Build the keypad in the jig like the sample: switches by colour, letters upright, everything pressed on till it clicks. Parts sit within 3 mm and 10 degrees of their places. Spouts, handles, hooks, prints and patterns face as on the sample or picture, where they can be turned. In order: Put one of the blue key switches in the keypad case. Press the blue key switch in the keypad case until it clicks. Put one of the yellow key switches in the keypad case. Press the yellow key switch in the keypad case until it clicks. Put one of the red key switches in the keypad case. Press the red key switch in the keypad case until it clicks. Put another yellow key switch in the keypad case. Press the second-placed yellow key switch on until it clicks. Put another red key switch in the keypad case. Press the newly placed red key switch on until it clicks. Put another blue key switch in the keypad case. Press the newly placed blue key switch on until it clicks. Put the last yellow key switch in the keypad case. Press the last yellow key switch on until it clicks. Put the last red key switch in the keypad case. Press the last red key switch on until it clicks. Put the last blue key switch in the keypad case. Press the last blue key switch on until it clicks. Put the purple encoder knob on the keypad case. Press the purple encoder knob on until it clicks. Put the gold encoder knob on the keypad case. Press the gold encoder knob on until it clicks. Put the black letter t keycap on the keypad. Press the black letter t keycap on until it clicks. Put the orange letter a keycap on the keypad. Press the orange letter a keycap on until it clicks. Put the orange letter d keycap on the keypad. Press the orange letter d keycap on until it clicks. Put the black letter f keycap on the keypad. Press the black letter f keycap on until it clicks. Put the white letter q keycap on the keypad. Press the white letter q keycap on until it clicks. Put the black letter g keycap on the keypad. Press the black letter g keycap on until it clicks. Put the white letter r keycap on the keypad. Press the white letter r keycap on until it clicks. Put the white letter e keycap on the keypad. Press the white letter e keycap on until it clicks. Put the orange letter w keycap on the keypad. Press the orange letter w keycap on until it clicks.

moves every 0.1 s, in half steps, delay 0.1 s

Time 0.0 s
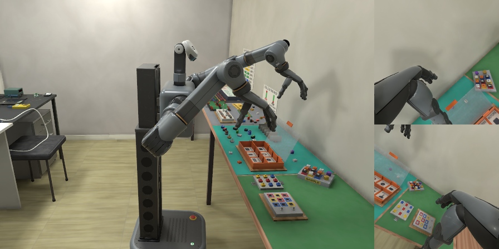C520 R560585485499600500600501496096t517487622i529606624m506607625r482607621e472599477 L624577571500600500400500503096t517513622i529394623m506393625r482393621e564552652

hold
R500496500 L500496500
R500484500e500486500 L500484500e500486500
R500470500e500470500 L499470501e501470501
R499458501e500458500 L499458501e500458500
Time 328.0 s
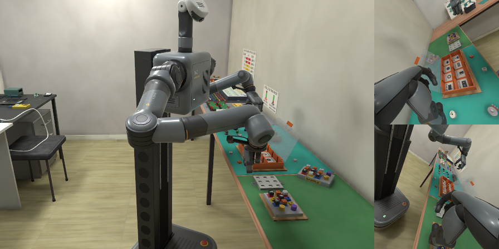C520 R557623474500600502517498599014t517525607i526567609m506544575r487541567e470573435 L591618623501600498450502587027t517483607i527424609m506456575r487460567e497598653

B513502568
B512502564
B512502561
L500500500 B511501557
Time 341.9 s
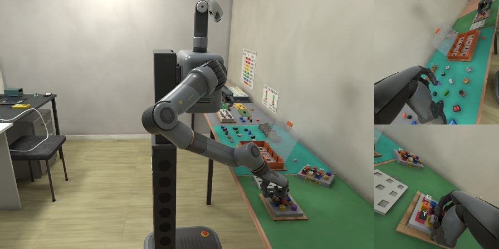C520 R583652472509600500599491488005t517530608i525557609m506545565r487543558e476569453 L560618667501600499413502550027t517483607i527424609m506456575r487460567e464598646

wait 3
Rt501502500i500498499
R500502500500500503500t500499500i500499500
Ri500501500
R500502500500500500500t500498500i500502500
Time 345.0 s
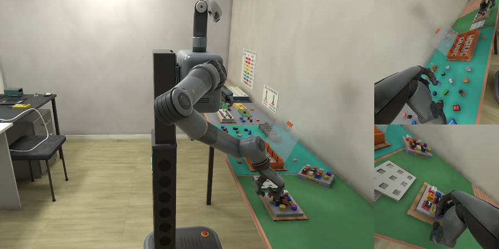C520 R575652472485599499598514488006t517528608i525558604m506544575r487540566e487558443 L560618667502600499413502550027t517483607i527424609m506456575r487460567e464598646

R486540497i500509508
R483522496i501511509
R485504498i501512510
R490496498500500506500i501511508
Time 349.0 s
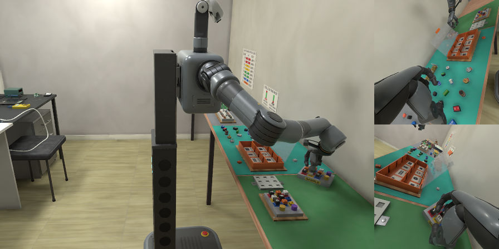C520 R633645517487599502520501598014t517525608i526567609m506544575r487540566e562575451 L560618667501600499413502550027t517483607i527424609m506456575r487460567e464598646

R519504580500454503500
R514504580498456504500
R514506580497458503500
R512508576499466501500
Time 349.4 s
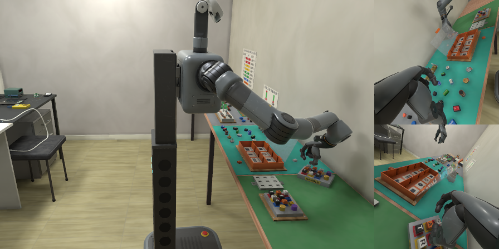C520 R638646537484599496480501598014t517525608i526567609m506544575r487540566e582580474 L560618667501600499413502550027t517483607i527424609m506456575r487460567e464598646

R506512568499476501500
R500512557499486501500
R498512548
R498514545
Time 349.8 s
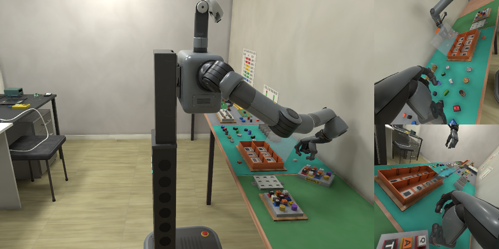C520 R640648551484598492464501593014t517525608i526567609m506544575r487540566e588581488 L560618667501600499413502550027t517483607i527424609m506456575r487460567e464598646

R498516542
R498512537
R498508524e506496516
R498504513
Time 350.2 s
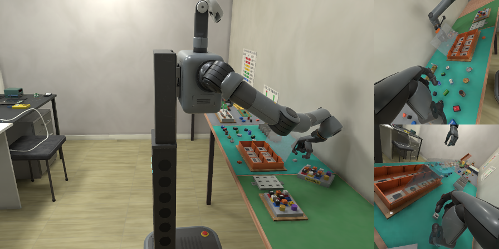C520 R639651559484598492464501593014t517525608i526567609m506544575r487540566e588582493 L560618667501600499413502550027t517483607i527424609m506456575r487460567e464598646

hold
R499500501
R500500500
hold
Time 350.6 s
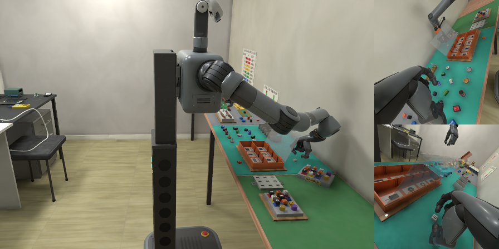C520 R639652560484598493464501593014t517525608i526567609m506544575r487540566e589582494 L560618667501600499413502550027t517483607i527424609m506456575r487460567e464598646

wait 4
R501500499
hold
hold
hold
R500504506499502501500
R500510511498506504500
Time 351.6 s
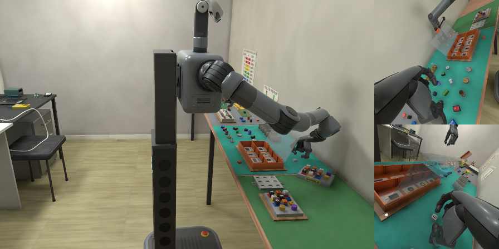C520 R639652560484598493464501593014t517525608i526567609m506544575r487540566e589582494 L560618667501600499413502550027t517483607i527424609m506456575r487460567e464598646

R498518518495512507500
R498522521494514508500
R498524521497514508500
R498526518498512507500
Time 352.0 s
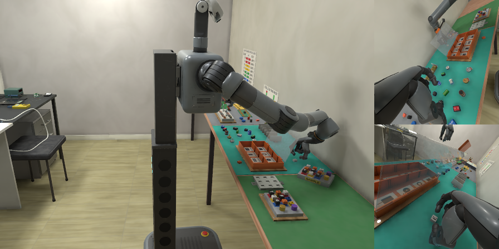C520 R639655564479597491471503596014t517525608i526567609m506544575r487540566e589582499 L560618667501600499413502550027t517483607i527424609m506456575r487460567e464598646

R498528510498508504500
R500526503
R500522500
R500516500
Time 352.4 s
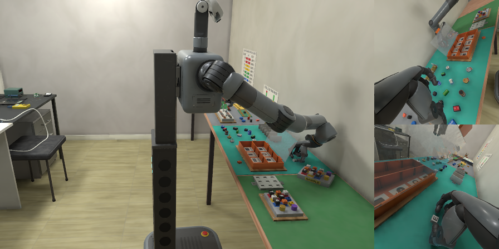C520 R638661566475596491477503597014t517525608i526567609m506544575r487540566e589584505 L560618667501600499413502550027t517483607i527424609m506456575r487460567e464598646

R500508500
hold
hold
hold
Rt500499501
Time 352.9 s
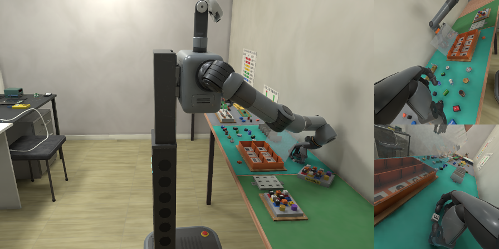C520 R639662566475597491477503597014t518525607i526567609m506544575r487540566e589584506 L560618667501600499413502550027t517483607i527424609m506456575r487460567e464598646

hold
Rt499499501
hold
Rt499502501i500498500
R497500500499500501500t500505500i500495500
R499494501
R499494501500500503500i500495500
R500494500t500502500i500495500
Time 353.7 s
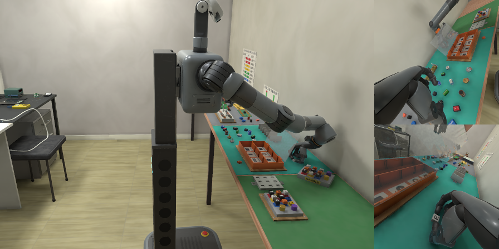C520 R638662566475596491477504597008t518529607i525563609m506544575r487540566e589584505 L560618667501600499413502550027t517483607i527424609m506456575r487460567e464598646

Ri500495500
Rt500502500i500495500
Rt500499500i500499500
Rt500501499i500498498m500500498r500500498
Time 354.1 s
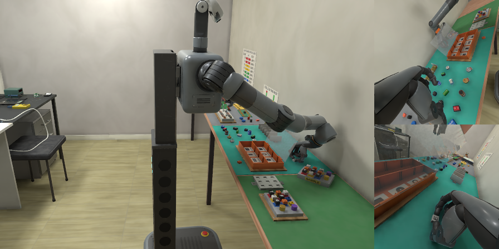C520 R638661566474596491477503597004t517530608i525558610m506544575r487540566e589584506 L560618667501600499413502550027t517483607i527424609m506456575r487460567e464598646

Rt500502499m500500497r500500497
Rt501505498i500496498
Rm500500497r500500497
Rm500500497r500500497
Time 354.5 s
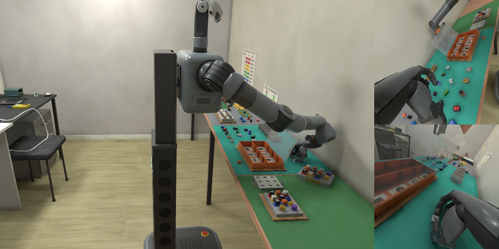C520 R638661566474596491477503597004t517530607i525558608m506544572r487540564e589584506 L560618667501600499413502550027t517483607i527424609m506456575r487460567e464598646

Rm500500497
Rm500500497r500500497
R499492499m500500497
R499484496
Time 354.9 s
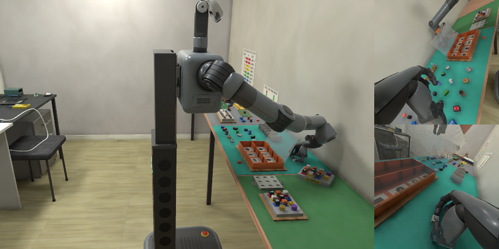C520 R638661566474596491477503597004t517531607i525558609m506544569r487540561e589584506 L560618667501600499413502550027t517483607i527424609m506456575r487460567e464598646

R502476487500496497500t501504499m500501498r500501499
R502468479502494496500
R501468466503492494500
R500470456503492494500m500500499r500501499
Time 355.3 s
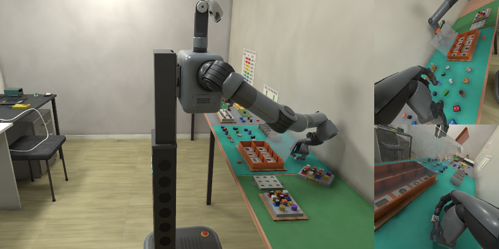C520 R639655563477597491474503597004t517531607i525558609m506545566r487541559e589583497 L560618667501600499413502550027t517483607i527424609m506456575r487460567e464598646

R502472449502498496500
R503472441501506499500e489490437
R500472435501516501500e482488427
R499474431501526501500
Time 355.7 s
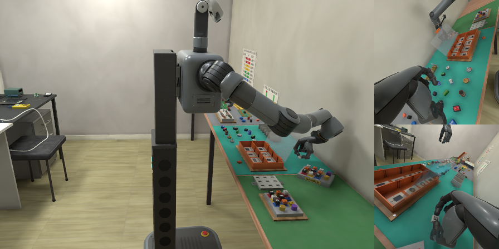C520 R639650553480598492474503597004t517531607i525558609m506545565r487542558e587582488 L560618667501600499413502550027t517483607i527424609m506456575r487460567e464598646

R497480432500538503500
R493486433500548503500
R491490437500556503500
R490494439500560503500
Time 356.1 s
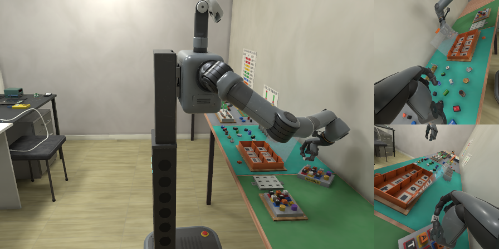C520 R638645538477597498501502600004t517531607i525558609m506545565r487542558e579580470 L560618667501600499413502550027t517483607i527424609m506456575r487460567e464598646

R488494440500562503500
R486496437500562503500
R483498437501562501500e431466433
R480498437501564501500
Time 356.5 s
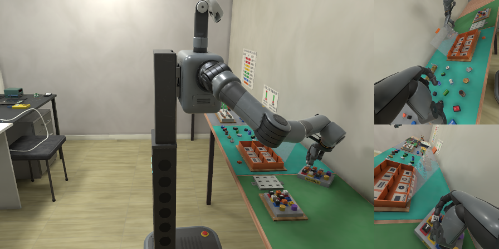C520 R635644524477597510552503586004t517531607i525558609m506545565r487542558e560575449 L560618667501600499413502550027t517483607i527424609m506456575r487460567e464598646

R477500437501564501500
R474500437500562500500
R473500438500562500500
R473500438503564500500e419490474
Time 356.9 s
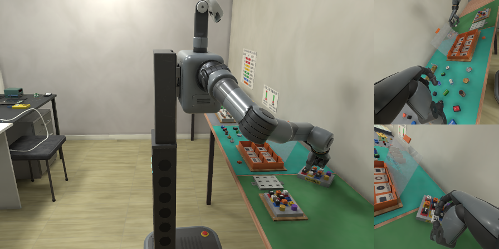C520 R631644512483597519582503557004t517531607i525558609m506545565r487542558e549568441 L560618667501600499413502550027t517483607i527424609m506456575r487460567e464598646

R473500438503564500500e416512485
R473502438500564500500
R473502435500564500500
R473502435500566500500
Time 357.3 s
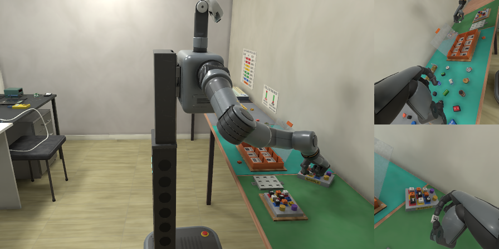C520 R624643497495596526600503508004t517531607i525558609m506545565r487542558e526571438 L560618667501600499413502550027t517483607i527424609m506456575r487460567e464598646

R470504441500566500500
R467506446500566500500
R462508453499564499500
R458510460499564499500
